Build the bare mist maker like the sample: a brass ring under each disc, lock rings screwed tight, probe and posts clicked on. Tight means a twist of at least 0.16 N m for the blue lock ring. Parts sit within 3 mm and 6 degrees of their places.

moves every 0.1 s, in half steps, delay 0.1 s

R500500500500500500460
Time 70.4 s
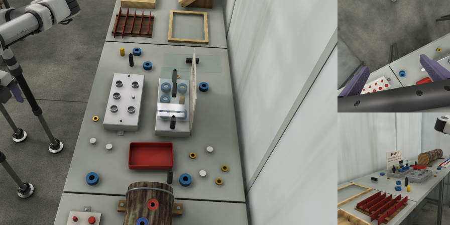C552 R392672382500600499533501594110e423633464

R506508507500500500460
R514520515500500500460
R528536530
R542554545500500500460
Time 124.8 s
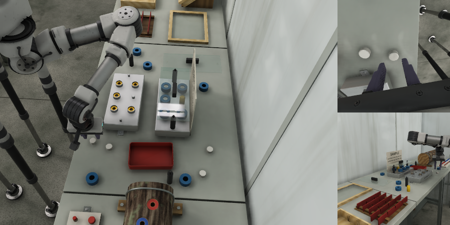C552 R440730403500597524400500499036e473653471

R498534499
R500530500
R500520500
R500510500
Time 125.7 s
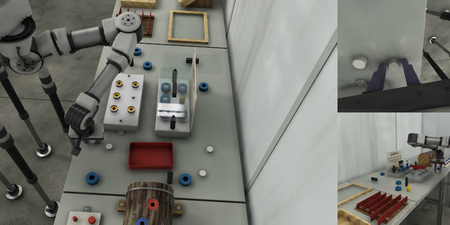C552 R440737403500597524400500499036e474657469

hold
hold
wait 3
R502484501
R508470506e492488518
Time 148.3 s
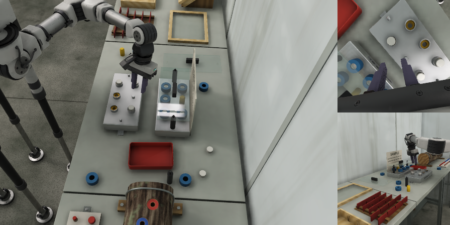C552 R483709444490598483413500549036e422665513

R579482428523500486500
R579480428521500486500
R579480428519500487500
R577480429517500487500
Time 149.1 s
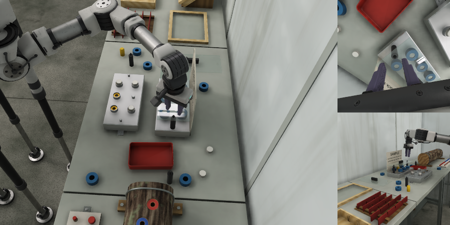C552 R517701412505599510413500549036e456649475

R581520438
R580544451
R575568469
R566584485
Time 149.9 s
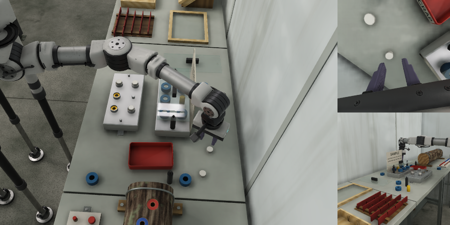C552 R547722396505599511413499549036e468663438

R512524505
R503510503
hold
hold
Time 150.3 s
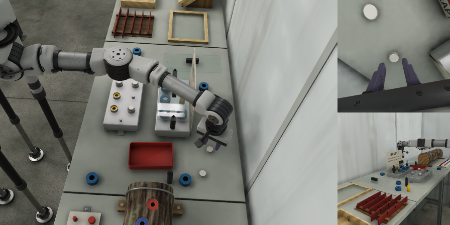C552 R550729397506599511413500549036e468666434

hold
hold
R500518500500502498500
R500536500
R500540500
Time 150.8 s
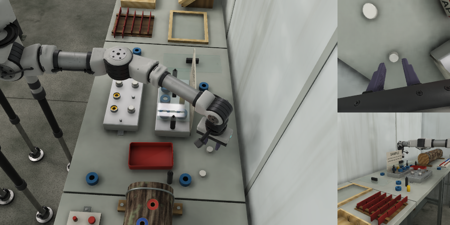C552 R550730397506599511413500550036e468667435

R500532498
R500518498
R500508500
hold
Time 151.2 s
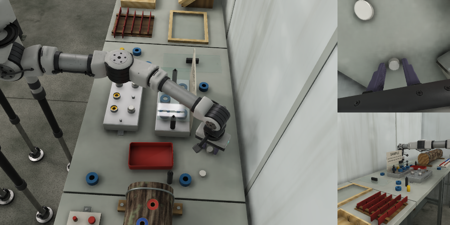C552 R550737397507599510413500550036e468670434

hold
R500500500500500500484
hold
hold
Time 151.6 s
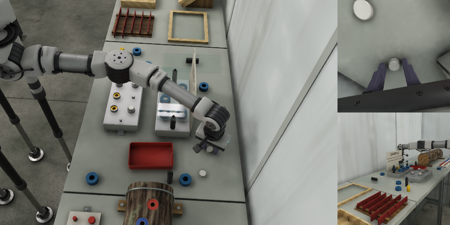C552 R550737397507599510413501550035e468671434

hold
hold
hold
R500480500500500500496
R497458497
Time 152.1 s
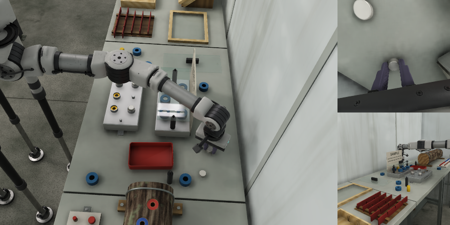C552 R550737397506599511413500550023e468671434

R488432486
R475418475
R455432454
R437458438
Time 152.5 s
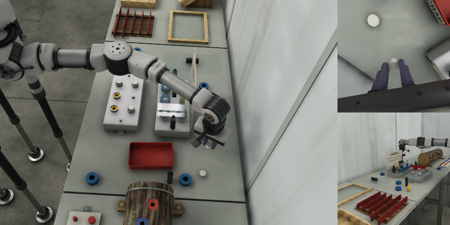C552 R546722393507599510413501550023e468664437

R420484444
R407496468
R400502505
R400502536e483502595
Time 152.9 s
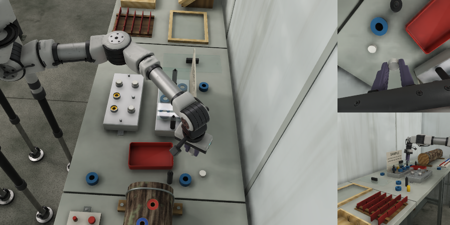C552 R528718383508599511413501550023e467659444

R405502557e476498599
R409502566e468498601
R409502573e462496596
R411500574
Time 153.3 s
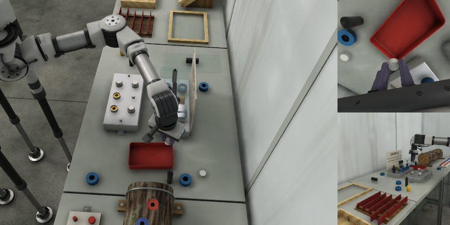C552 R508718395508599510413502550023e462658465

R411502574501500504500
R413500572
R413502572
R411502574
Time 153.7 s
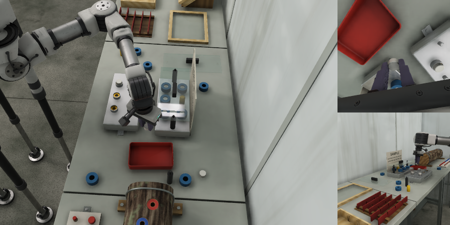C552 R488719411507599511414501550023e451656485

R411500574
R413500572e423506577
R414500569e417508573
R420502566499498502500e413500563
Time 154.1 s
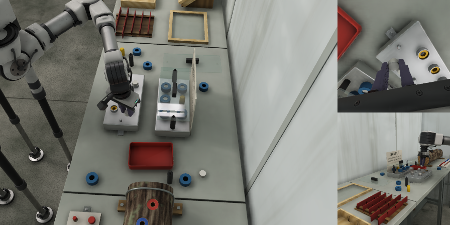C552 R469719426507599511413501550023e436656502

R437502551e427498547
R459500535e450500529
R480500518e475502515
hold
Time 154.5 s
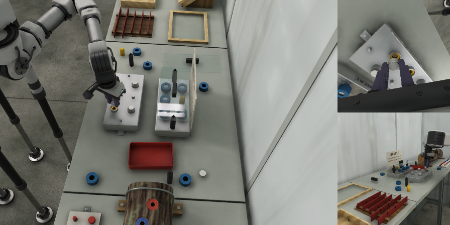C552 R457719436507599510413501549023e421656512

hold
hold
R502512500
R500524500500500498500
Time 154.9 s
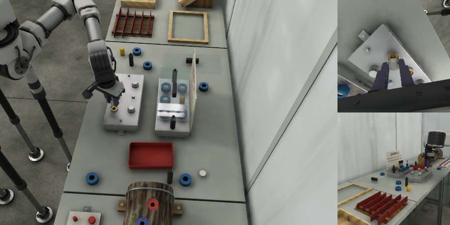C552 R457719436506599510413500549023e420656513

R500524498
R500516498
R500512500
R500510502
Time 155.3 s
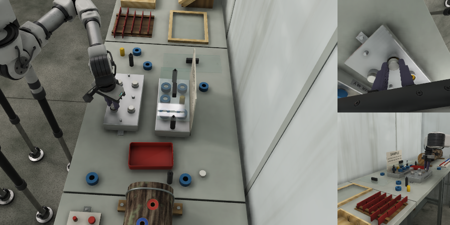C552 R457724436507599510413501549023e420658513

R500506500
R500504500500500500510
R500502500500500500509
hold
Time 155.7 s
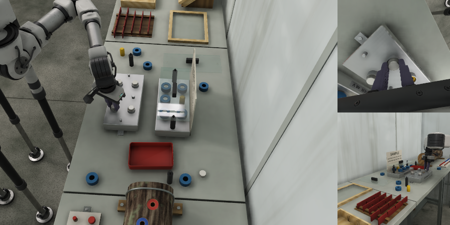C552 R457725436507599510413501549023e420659513

hold
hold
hold
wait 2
R501482498
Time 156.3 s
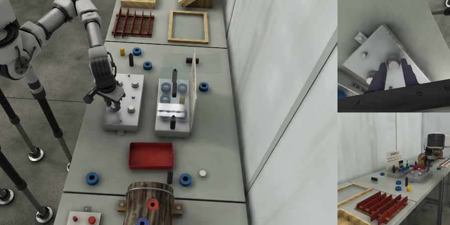C552 R457725436507599510413501549032e420659513

R509466494500500500504
R531464476
R555470457
R575486444499500502500
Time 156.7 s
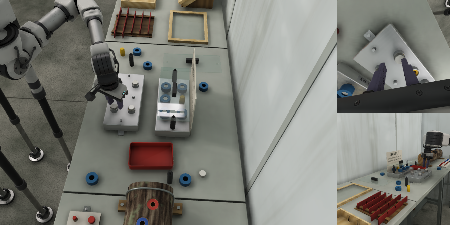C552 R461719432507599510413501549036e423656511

R583502438497500503500
R585510435
R585514435496502501500
R585516435
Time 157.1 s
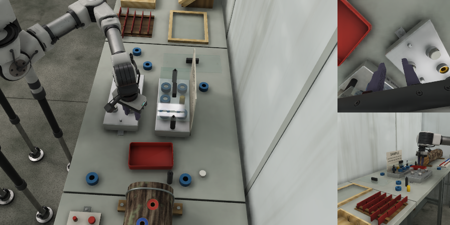C552 R479719419505600509413500549036e440656498

R585516435496500501500e559524431
R585516435496500501500
R585516435496500501500
R587514435496500501500
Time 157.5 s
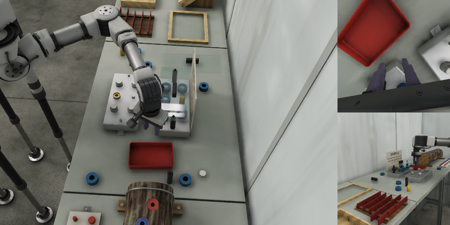C552 R497722405503600506413500550036e453660483

R587514435496500501500
R585516435496500499500
R585516435496500499500
R587514435
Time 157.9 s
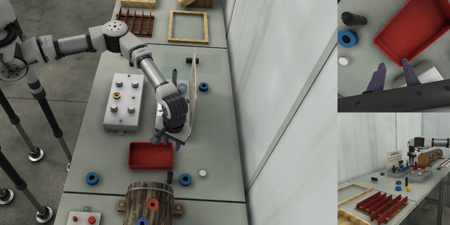C552 R516725391501600503413500549036e462663464

R587514435498500500500
R583514438
R578514443498500499500
R561510456
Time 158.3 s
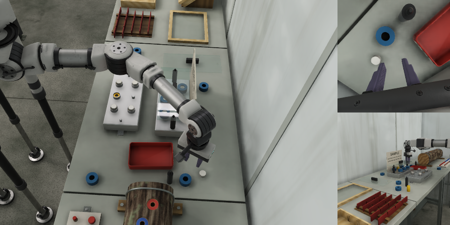C552 R534728377499600501413499549036e468666440

R542506471
R523502486
R509502496500500498500
hold
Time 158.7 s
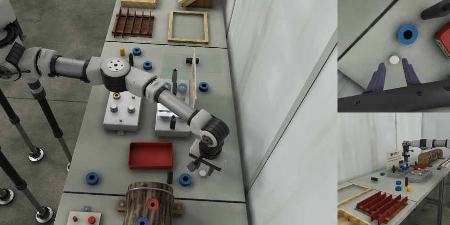C552 R541729371500600501413499549036e467668422

R500500502
R500502502
R499518504
R499534504498500500500
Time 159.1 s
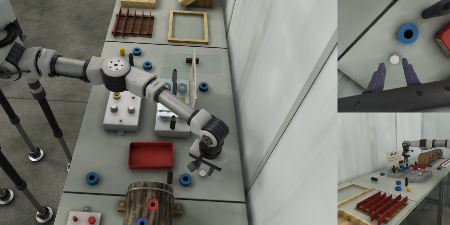C552 R541730371500600500413500549036e467668422

R499536502
R500528500
R500518500
R500508500
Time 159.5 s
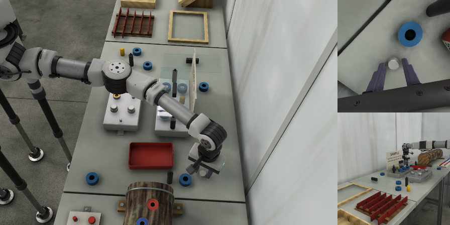C552 R541737372500600500413500549036e467671423

hold
R500500500500500500484
hold
hold
hold
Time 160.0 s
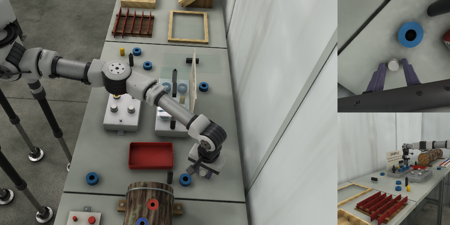C552 R541737372500600500413500549035e467672423

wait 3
R500500500500500500496
hold
hold
R500482500
R500460502
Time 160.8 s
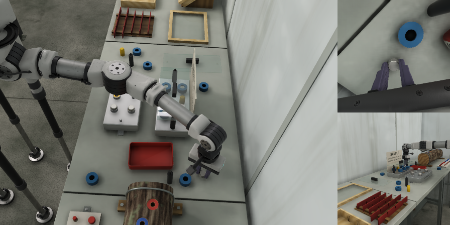C552 R541737372500600500413500549023e467672423

R498432509
R494414516
R488404528
R483406539
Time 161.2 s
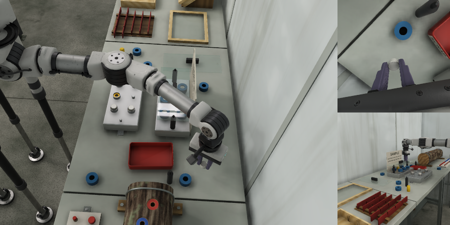C552 R540721374501600500413501550023e467665426

R478410553
R474418562
R464430571
R455442575
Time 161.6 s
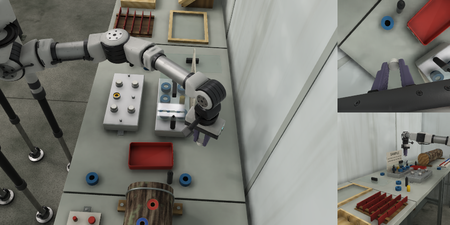C552 R535702386501600500413501550023e467655441

R443462576
R433482577
R424502573e462506604
R421518570
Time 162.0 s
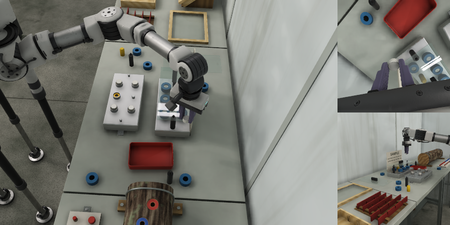C552 R522695403501600500413501550023e461649464

R418528566
R417532564
R417534562
R419534562499500504500
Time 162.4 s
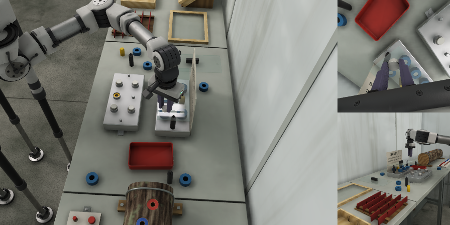C552 R504701417501600500413501550023e451652485

R419532564
R419532564
R417532562
R419532562
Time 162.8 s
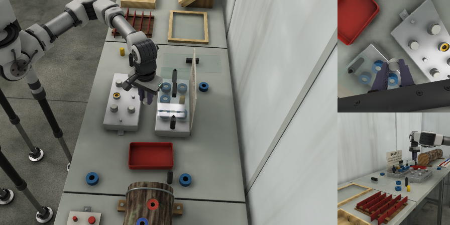C552 R487707431500600500413500550023e436656502

R419532562
R419532562e410528554
R421530561
R428526557
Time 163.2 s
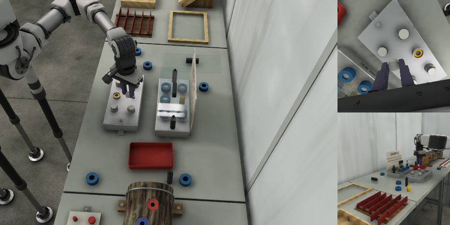C552 R469714444500600500413500550023e418661515

R443520543
R462514528
R481508515
hold
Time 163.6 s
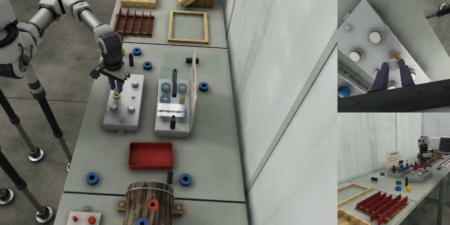C552 R458718453500600500413500549023e401664521

hold
hold
hold
R500514498500500498500
R498528499
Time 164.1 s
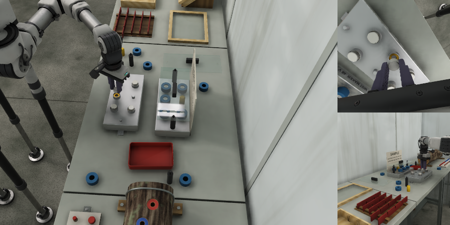C552 R458718453500600500413500550023e400664521

R498526500500500498500
R500518500
R500512500
R500510498
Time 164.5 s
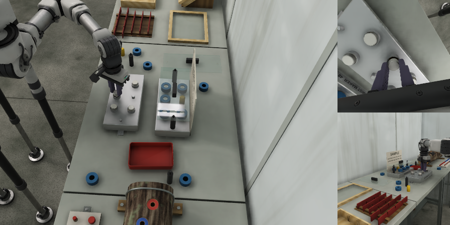C552 R458723453501600500413501549023e399667522

R500506500
R500504500500500500510
R500502500500500500509
hold
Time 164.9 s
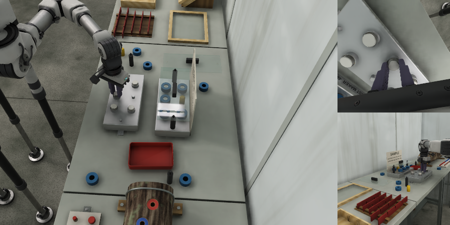C552 R458725453501600500413501549023e399667522

hold
hold
hold
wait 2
R503486503500498500500
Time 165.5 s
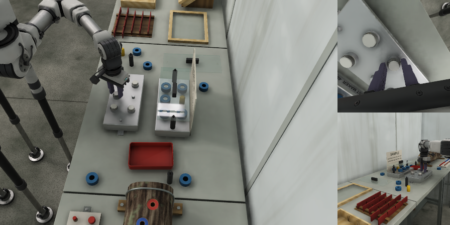C552 R458725453501600500413501550032e399667522

R504474509500492500522
R516476531500478500500
R528484555500462500500
R540490575500444500500e476498504
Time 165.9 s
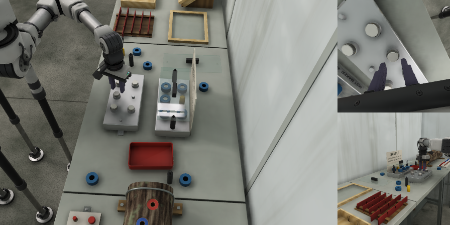C552 R460721457501600500408501539032e398665522

R544496586500430502500e477502506
R545498590500420502500e483502504
R545500590502414500500
R547502589502412500500
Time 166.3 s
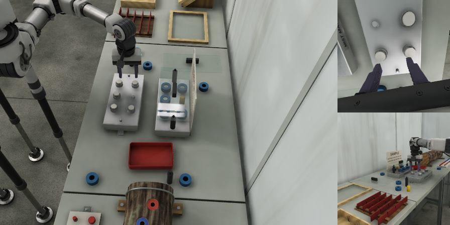C552 R470719476500600500401500486054e393665523

R547502589502412500500
R547502587502414500500
R547506587502418500500
R543518582500428500500
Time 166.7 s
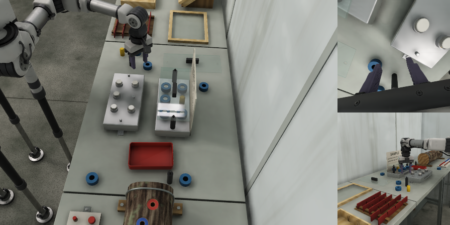C552 R480720495500600500430500428054e394664523

R537528571500440500500
R524534546502458500500
R512532522501476498500
R504520507501490498500
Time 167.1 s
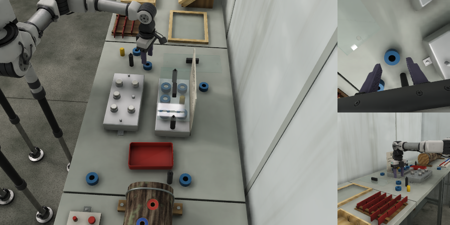C552 R486726508500600499464499407054e398666522

hold
R500500498500500500500
R500500498
R500504500
R500518500
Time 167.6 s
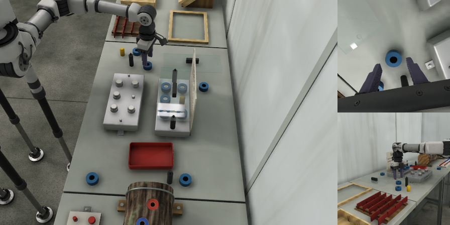C552 R486728508500600499466500406054e398667522

R500532500
R500540500502500501500
R498540500
R500528500500500500500
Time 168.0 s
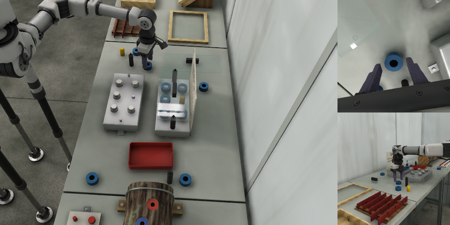C552 R486734508500600500466500406054e398670522

R500512500
hold
R500500500500500500481
hold
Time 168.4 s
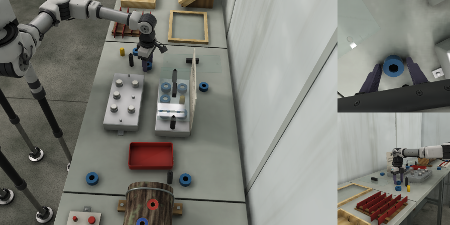C552 R486737508500600500466500406054e398672522

hold
hold
hold
hold
hold
